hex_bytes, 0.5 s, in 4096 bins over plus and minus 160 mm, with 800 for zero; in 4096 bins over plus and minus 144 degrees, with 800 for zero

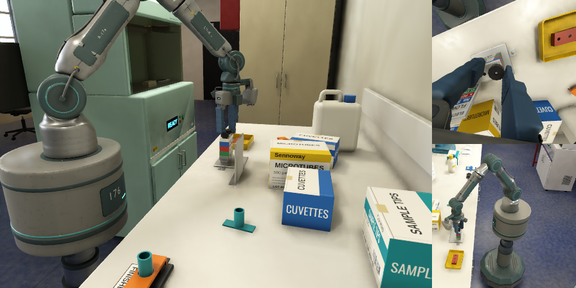R 55 283 1088, 0 100 0, 77 0 64, 37. Camera 399, 0 30 95, 100 1 0

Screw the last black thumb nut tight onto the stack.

7F3821747800800800968
